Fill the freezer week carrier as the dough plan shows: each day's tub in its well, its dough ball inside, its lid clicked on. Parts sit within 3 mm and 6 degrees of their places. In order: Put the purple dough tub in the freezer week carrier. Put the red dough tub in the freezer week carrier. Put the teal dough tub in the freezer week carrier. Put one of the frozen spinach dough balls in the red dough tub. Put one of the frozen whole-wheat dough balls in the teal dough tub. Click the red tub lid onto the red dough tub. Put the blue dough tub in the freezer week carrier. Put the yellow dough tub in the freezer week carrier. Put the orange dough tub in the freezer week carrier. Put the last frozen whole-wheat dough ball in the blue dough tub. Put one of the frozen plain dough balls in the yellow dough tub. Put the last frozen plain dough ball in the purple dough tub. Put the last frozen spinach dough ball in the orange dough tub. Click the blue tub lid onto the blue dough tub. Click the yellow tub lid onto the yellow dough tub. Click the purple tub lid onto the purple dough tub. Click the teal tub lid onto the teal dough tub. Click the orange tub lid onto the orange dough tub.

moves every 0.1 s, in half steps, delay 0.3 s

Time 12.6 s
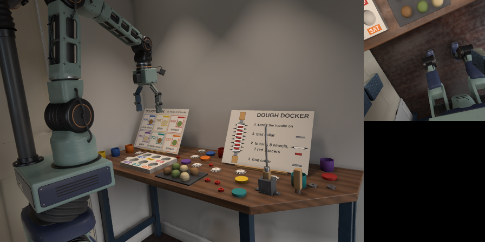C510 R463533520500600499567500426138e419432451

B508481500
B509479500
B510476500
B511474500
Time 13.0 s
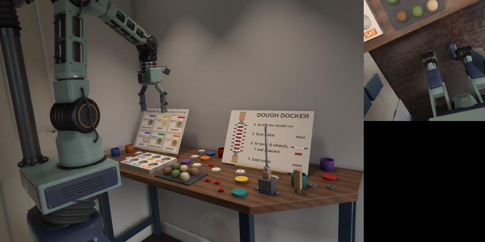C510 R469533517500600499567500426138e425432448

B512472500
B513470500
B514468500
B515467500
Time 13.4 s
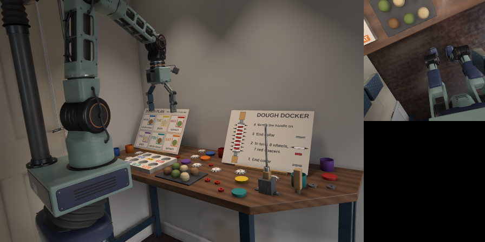C510 R479533513500600499567500426138e436432443

B515465500
B515464500
B516463500
B517462500
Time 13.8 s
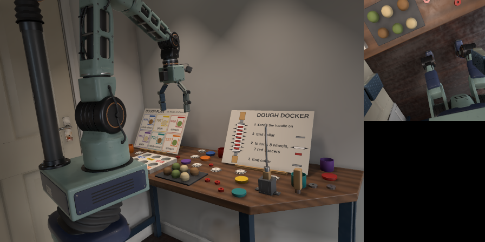C510 R493533506500600500567500426138e449432437

B517461500
B516461500
B516461500
B517461500
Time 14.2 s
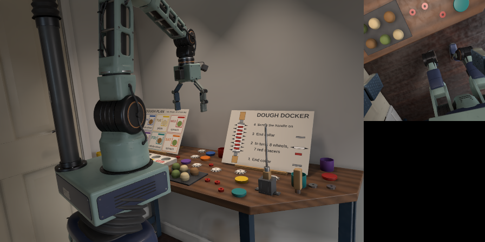C510 R509533499500600499567500426138e466432430

B517461500
B517461500
B516462500
B516463500
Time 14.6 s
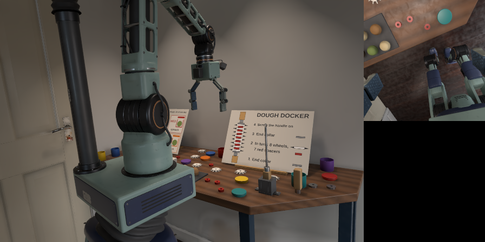C510 R526533491500600500567500426138e483432422

B516463500
B515465500
B515466500
B514467501
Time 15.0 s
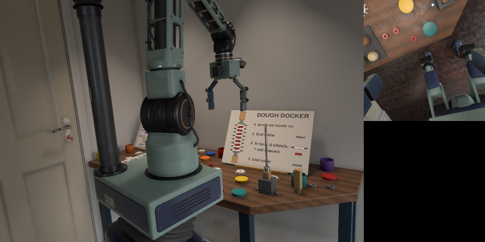C510 R543533483500600499567500426138e499432414

B513469501
B512471500
B512473499
B511475500
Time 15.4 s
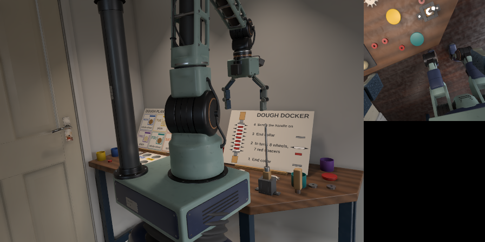C510 R559533476500600499567500426138e518432406

B510478500
B508480500
B508482500
B507485500
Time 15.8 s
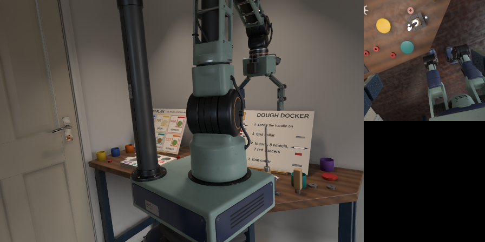C510 R570533471500600500567500426138e526432402

B505488500
B504490500
B503493500
B502496500
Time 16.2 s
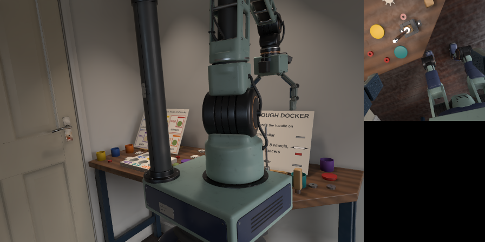C510 R577533467500600500567500426138e534432398

hold
hold
hold
hold
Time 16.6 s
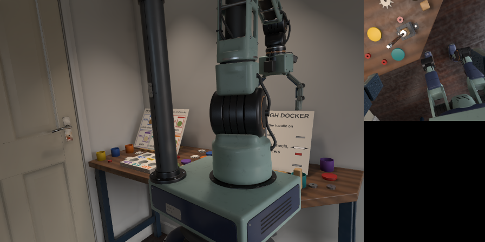C510 R581533466500600500567500426138e537432397

R511508505500500500460
R526518512500500500460
R549532521500500500460
R565542529500500500460
R577548533500500500460
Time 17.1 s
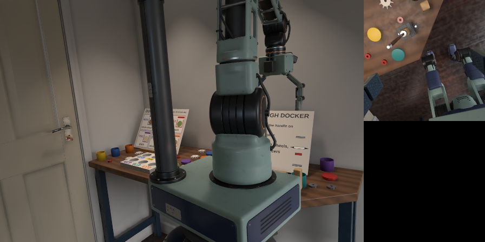C510 R582534466500600500567500426135e539432399

R583552534500500500467
R584554535
R584554535
R584554537
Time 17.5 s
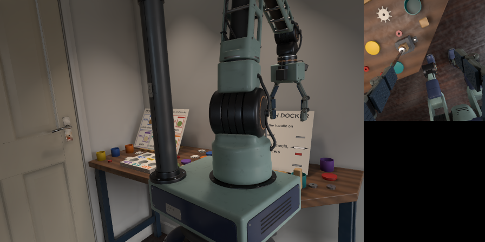C510 R594542472499600499567500426090e546435410

R584554537503498497500
R580552538505490495500
R574548537508482492500
R570546536510474490500
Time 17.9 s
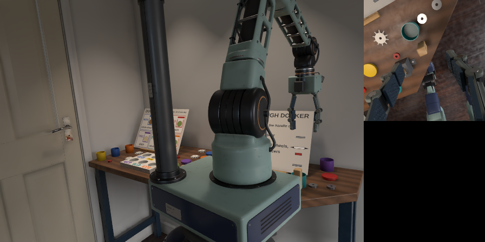C510 R615556481498600499567500426072e563447427

R565544539513468488500
R562542542515466489500
R560542544515466489500
R558542545514468491500
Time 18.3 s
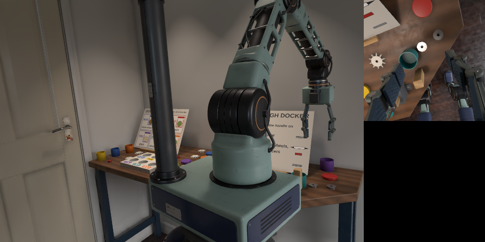C510 R629565488502600503576500435072e571454433

R552542550514468491500
R549540556516466493500
R544540559516466493500
R542542562517466496500
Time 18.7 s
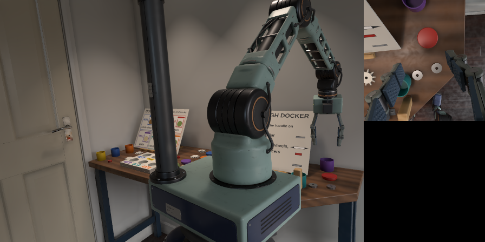C510 R642575497506599514590500456072e582463435

R535544563517466496500
R533548554517470496500
R527548545515474497500
R516538528511478498500
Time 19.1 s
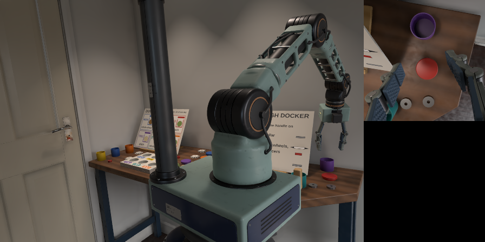C510 R652584510505596526598501480072e593477436

R507528514508486500500
R503512507506494499500
R500504502
hold
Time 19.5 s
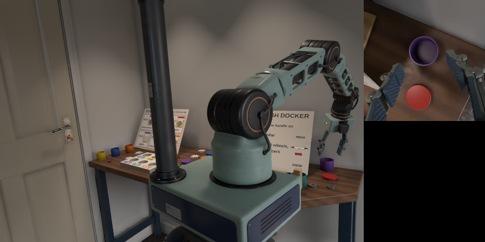C510 R658595519499594535600500500072e602494437

hold
R500500500
hold
R501510506
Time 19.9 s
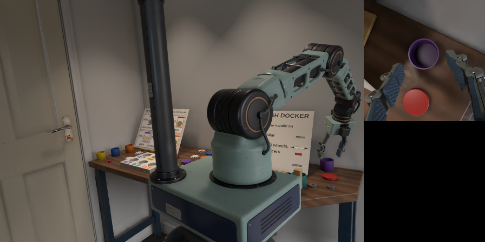C510 R658596520499593538600500503072e603496436

R500524518
R499536524
R500540520
R501532515500500500477
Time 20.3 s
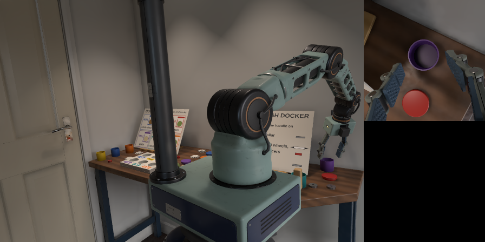C510 R658599522499593538600500503072e603499438

R500518508
R500506502
hold
hold
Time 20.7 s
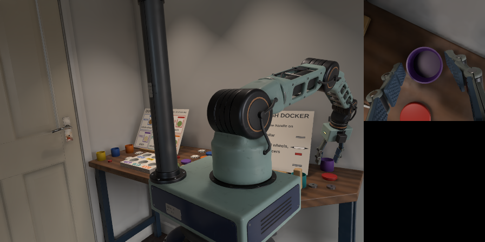C510 R658605525498593537600501503065e603506440

hold
R502500500500500500494
hold
hold
hold
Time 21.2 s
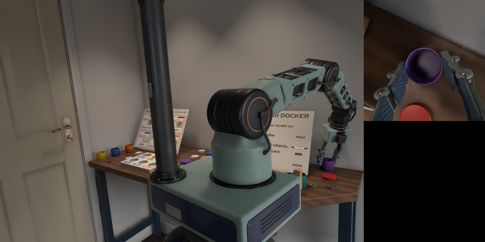C510 R658605525498593537600501503054e603507441

R498484500
R498464498
R493438486
R482422471500498500500
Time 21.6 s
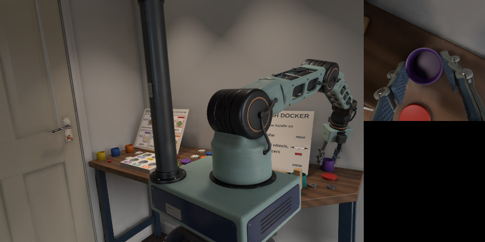C510 R658605525498593537600501503054e603507441

R471416455
R461418444
R449422444
R437428453
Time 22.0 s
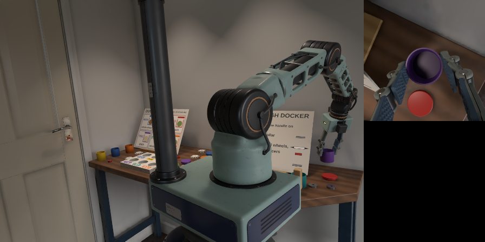C510 R655589519499592538600499503054e601487434

R420440474498498502500
R408450492
R397462510
R395470520
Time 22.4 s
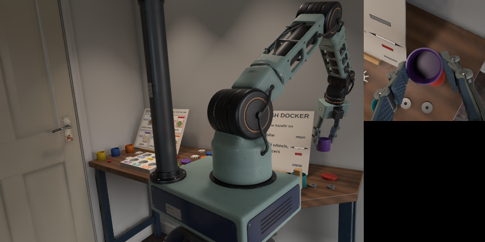C510 R644574510499592538600499503054e595470426

R395478530
R396482535
R398486537500500502500
R400488537
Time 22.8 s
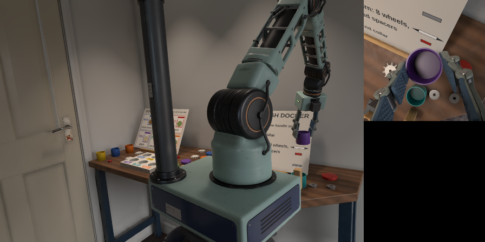C510 R621566512499593538600499504054e582456423

R398490537
R396494535
R394498534500502500500
R395502532
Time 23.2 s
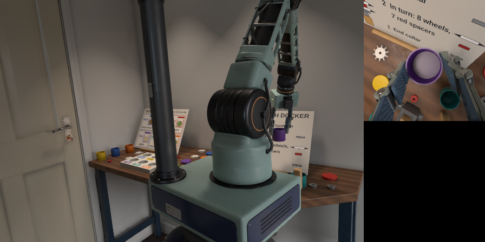C510 R599564520499593537600500503054e570450427

R395504532
R395506530502502502500
R394510528
R396514526500500500500
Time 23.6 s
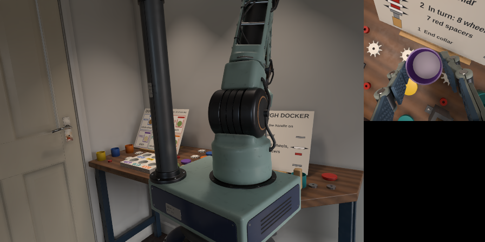C510 R573563527499593537600500502054e556447432

R394518526
R396520524
R397522522500502500500
R394522524
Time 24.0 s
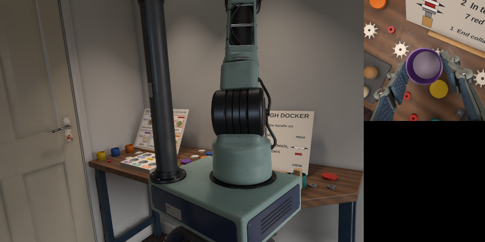C510 R550567533499593537600500502054e544448438

R392522524
R394520524
R395522522
R394522524502498500500e428528521
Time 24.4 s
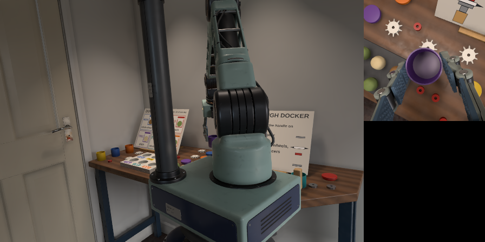C510 R527571538500593537600500501054e531451444

R394522524e428530519
R393522522
R395522520500498500500
R395524522
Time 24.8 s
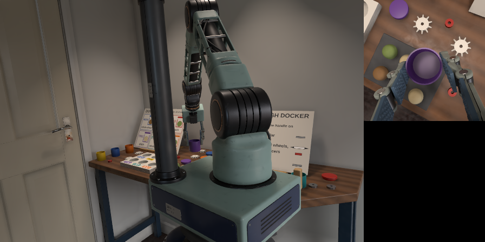C510 R507576543499593537600500501054e520456448

R403524522502498500500
R412526518
R436526511
R464524506
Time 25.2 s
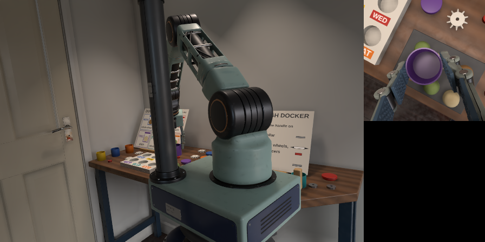C510 R484581547499593537600500502054e505464452

R485514503500498502500
hold
hold
hold
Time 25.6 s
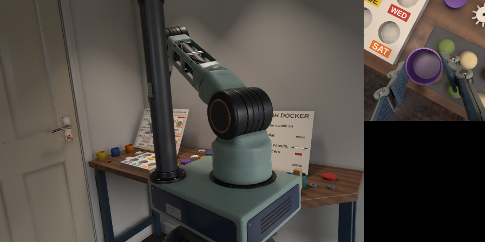C510 R472586550499593538600500503054e497472454

R500500500
B500502500
B500506500
B499511500
B499515500
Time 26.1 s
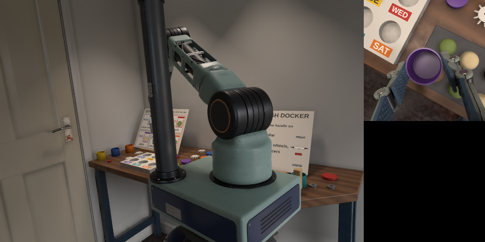C510 R472586550498593537600500503054e497472455

B499519500
B499522500
B499525500
B499528500
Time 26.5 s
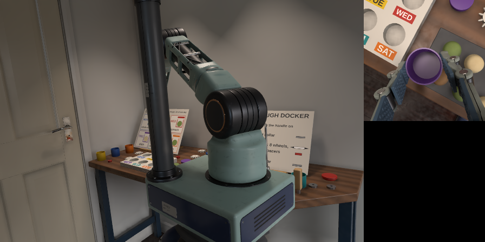C510 R469586552498593537600500503054e494472458

B499532500
B499534500
B499535500
B498536500
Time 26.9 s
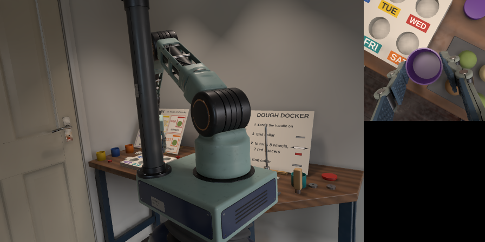C510 R461586560498593537600500503054e487472465

B498537500
B498537500
B499538500
B499536500
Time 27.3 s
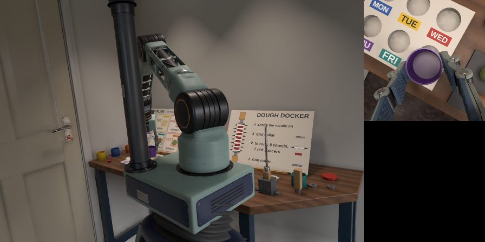C510 R449586573499593537600500503054e473472479

B499536500
B498534500
B498532500
B499530500
